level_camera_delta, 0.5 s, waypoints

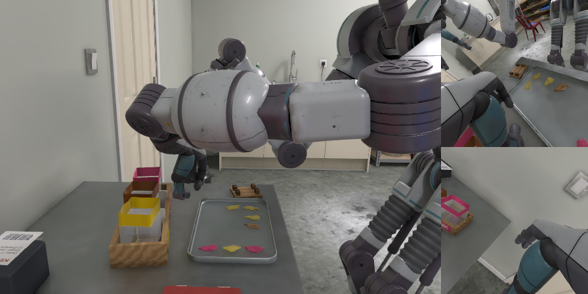R -75 209 1194, 0 100 0, -99 0 -10, 119, tips 21 -14 152, 30 130 154, 6 130 155. L -71 329 797, 0 100 1, -39 1 -92, 21, tips 24 -30 134, 25 -87 136, 8 -54 92. Base. Camera 418, 0 26 97, 100 0 0

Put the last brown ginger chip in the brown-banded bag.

R500499500500500500500 L634559499501525499501t500501500i500501500m500500500 B500500500
